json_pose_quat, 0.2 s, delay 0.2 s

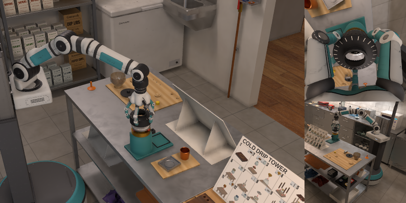R 549 -482 1003, 0 0 -100, -52 85 0, 106, tips 0 -62 147, 58 -20 147, 36 49 147, -36 49 147, -58 -19 147. Base. Camera -20 -2019 2146, 32 78 -54, 93 -37 1
{"arm": {"position": [0.549, -0.482, 1.003], "rotation": [0.002, -0.270, 0.963, 0.001], "gripper": 0.106, "thumb": [0.000, -0.062, 0.147], "index": [0.058, -0.020, 0.147], "middle": [0.036, 0.049, 0.147], "ring": [-0.036, 0.049, 0.147], "little": [-0.058, -0.019, 0.147]}, "base": [0.000, 0.000, 0.000]}

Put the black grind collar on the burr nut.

{"arm": {"position": [0.549, -0.482, 0.979], "gripper": 0.091, "thumb": [0.000, -0.052, 0.146], "index": [0.038, -0.011, 0.144], "middle": [0.024, 0.033, 0.145], "ring": [-0.023, 0.034, 0.145], "little": [-0.039, -0.012, 0.144]}}
